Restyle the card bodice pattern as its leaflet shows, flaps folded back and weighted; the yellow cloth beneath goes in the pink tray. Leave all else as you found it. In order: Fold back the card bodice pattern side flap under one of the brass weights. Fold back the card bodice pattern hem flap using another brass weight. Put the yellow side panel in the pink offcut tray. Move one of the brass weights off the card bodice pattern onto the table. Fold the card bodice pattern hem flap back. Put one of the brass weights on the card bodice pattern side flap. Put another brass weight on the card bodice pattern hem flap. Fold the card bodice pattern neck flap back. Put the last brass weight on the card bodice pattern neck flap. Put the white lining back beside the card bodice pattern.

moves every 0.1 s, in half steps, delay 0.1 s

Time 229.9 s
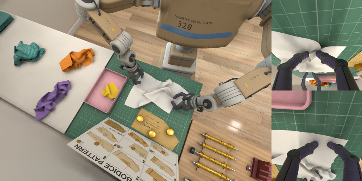C569 R493680333522597489543500590018t500497646i500532646e446587378 L541679299453585525453500411012t500504646i500476646e620608312

Rt500517489i500469490 Lt500499500
Rt500516491i500473491 Lt500494497i500513497
Rt500514493i500478491 Lt500486492i500524491
Rt500490505i500502503 Lt500482488i500531486
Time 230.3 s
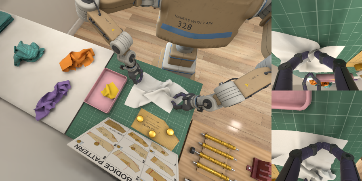C569 R493680333522597489543500590000t500506641i500517643e446587378 L541679300453585525453500412002t500500644i500481645e620608312

Rt500489505i500501503 Lt500483490i500526488
Ri500500502
Ri500498501
Rt500502501i500496501
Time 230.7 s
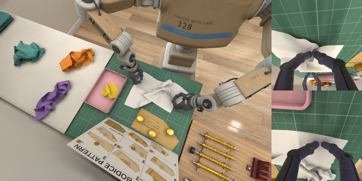C569 R493680333522597489543500590004t500497646i500518646e446587378 L541679299453585525453500412000t500499644i500483644e620608312

hold
Ri500495500
Ri500494500
Ri500494500
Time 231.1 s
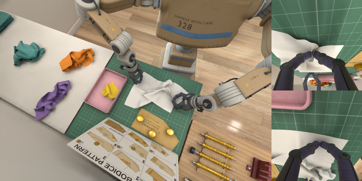C569 R493680333522597489543500590000t500499646i500514647e446587378 L541679299453585525453500411000t500499644i500483644e620608312

Ri500494500
Ri500493499
Ri500492499
Ri500492499
Ri500492499
Rt500499498i500495497
Rt500498499i500496498
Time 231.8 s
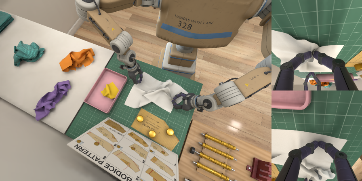C569 R493679334522597490543500590000t500497647i500510649e446586378 L541679300453585525453500411000t500499644i500483644e619608312

Rt500499499
Rt500525486i500467480
hold
hold
